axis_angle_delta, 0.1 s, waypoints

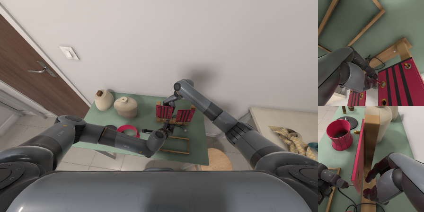R 504 -70 937, -49 -6 -87, 41 87 -29, 5, tips 17 31 124, 25 61 125, 6 44 75, -13 40 66. L 437 -63 935, 94 -33 -13, 23 27 93, 0, tips 16 -40 124, 24 -54 126, 6 -44 72, -13 -40 64. Head 0 56. Camera 122 0 1574, 56 0 -83, 0 -100 0

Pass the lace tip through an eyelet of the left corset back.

right position: -0.6 0.1 0.0; rotation: -0.33 0.48 -0.82 1.0; gripper: 0.6; thumb: 0.0 0.0 0.1; index: 0.1 0.0 0.0; middle: 0.0 0.0 0.0; ring: 0.0 0.0 -0.1
left position: 1.7 -0.2 0.0; rotation: -0.09 -0.37 0.92 0.1; thumb: 0.1 -0.5 -0.1; index: 0.0 0.5 -0.2; middle: 0.0 0.0 0.0; ring: 0.0 0.0 0.0
head: -0.4 0.1
